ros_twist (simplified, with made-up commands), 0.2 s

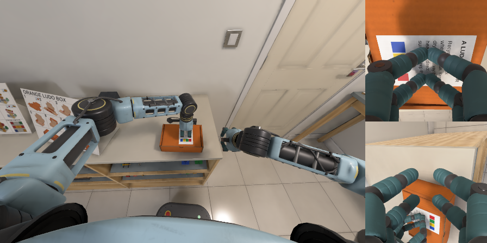R 420 -176 962, 53 2 -85, -85 -3 -53, 16, tips 19 -16 131, 19 16 131, -19 15 131, -19 -16 131. L 488 12 883, 0 0 -100, 100 4 0, 0, tips 18 8 130, 19 -4 130, -19 -6 130, -19 5 130. Base. Head 4 52. Camera 128 4 1446, 62 4 -79, 7 -100 0

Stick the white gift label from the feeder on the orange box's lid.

right_twist: {linear: {x: 0.002, y: 0.004, z: -0.002}, angular: {x: 0.02, y: 0.00, z: 0.02}}
right_gripper: {position: 0.017}
right_thumb: {thumb_x: 0.000, thumb_y: 0.000, thumb_z: 0.000}
right_index: {index_x: 0.000, index_y: 0.000, index_z: 0.000}
right_middle: {middle_x: 0.000, middle_y: 0.000, middle_z: 0.000}
right_ring: {ring_x: 0.000, ring_y: 0.000, ring_z: 0.000}
left_twist: {linear: {x: -0.066, y: 0.001, z: 0.046}, angular: {x: 0.00, y: 0.00, z: 0.00}}
left_gripper: {position: 0.000}
left_thumb: {thumb_x: -0.004, thumb_y: -0.036, thumb_z: -0.017}
left_index: {index_x: 0.000, index_y: 0.055, index_z: -0.028}
left_middle: {middle_x: 0.000, middle_y: 0.050, middle_z: -0.027}
left_ring: {ring_x: 0.000, ring_y: -0.052, ring_z: -0.028}
cmd_vel: {linear: {x: 0.000, y: 0.000}, angular: {z: 0.00}}
head: {pan: 0.00, tilt: 0.00}
